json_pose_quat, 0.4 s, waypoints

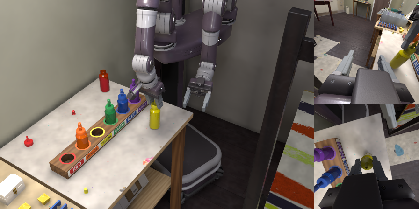R 259 -381 118, -6 29 -95, 97 26 2, 33. L 347 -252 96, 52 -82 -26, -84 -54 0, 68. Base. Camera 1146 -1083 997, -61 49 -62, 63 78 0
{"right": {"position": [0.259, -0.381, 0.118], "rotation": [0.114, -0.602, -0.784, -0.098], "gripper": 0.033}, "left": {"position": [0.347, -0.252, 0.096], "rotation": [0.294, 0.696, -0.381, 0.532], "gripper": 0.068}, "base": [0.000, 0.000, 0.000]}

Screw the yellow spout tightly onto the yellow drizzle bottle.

{"right": {"position": [0.260, -0.382, 0.117], "rotation": [0.114, -0.602, -0.785, -0.095], "gripper": 0.000}, "left": {"position": [0.346, -0.252, 0.096], "rotation": [0.296, 0.697, -0.383, 0.530]}, "base": [0.000, 0.000, 0.001]}
